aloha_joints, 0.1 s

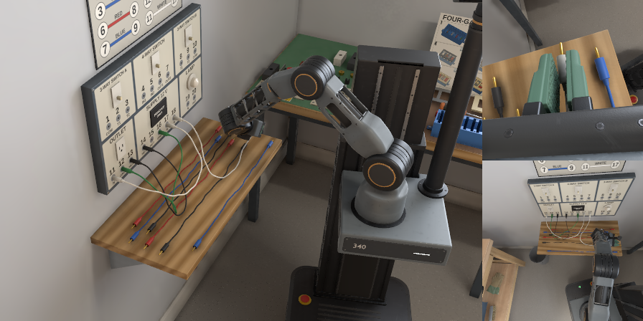R joints 111 45 94 -62 67 -48, -257 -395 65, -73 36 -59, 42 91 3, 11. Torso joints 466. Base. Camera 1388 -236 1213, -78 -10 -62, -15 99 3
[1.943, 0.788, 1.635, -1.075, 1.162, -0.833, 0.12, 0.466, 0.000, 0.000, 0.000]

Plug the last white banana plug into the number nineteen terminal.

[1.954, 0.689, 1.700, -1.043, 1.058, -0.974, 0.00, 0.466, 0.000, 0.000, 0.000]
